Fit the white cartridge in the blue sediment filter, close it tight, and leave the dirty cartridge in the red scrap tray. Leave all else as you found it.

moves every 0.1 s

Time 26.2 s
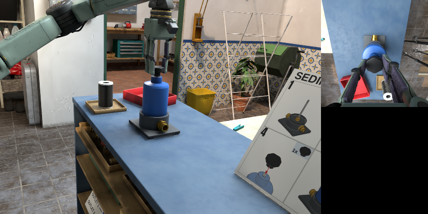C518 R504537472500600500413500451039e423504500

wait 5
R500501500
hold
hold
R500501500500500500512
hold
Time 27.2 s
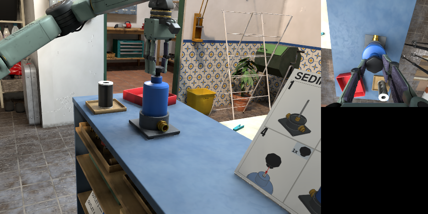C518 R504537472500600500419500442042e423504500

hold
hold
hold
hold
R500500500500512500500
R500500499500533500500
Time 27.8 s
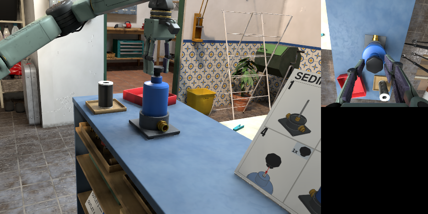C518 R504537472500600500415500448051e423505500

R500500499500548500500e504510503
R500501500500553500500
R500500500500554500500e504509502
R500500500500555500500
R500500500500554500500
